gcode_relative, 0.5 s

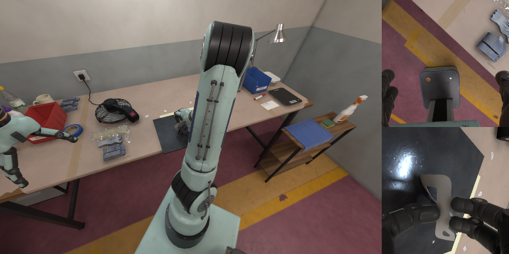R 317 -616 62, 60 -27 -75, 68 -31 66, 13, tips 0 -19 159, 15 17 160, -15 17 160. L 565 -97 267, 0 0 -100, 0 -100 0, 152, tips 0 92 177, 15 -91 178, -15 -91 178. Camera 2 -73 705, 28 -61 -74, -91 -41 0

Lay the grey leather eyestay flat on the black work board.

T1 G91 G1 X-16.0 Y3.1 Z-12.3 A1.1 B2.4 C0.0 S12.3
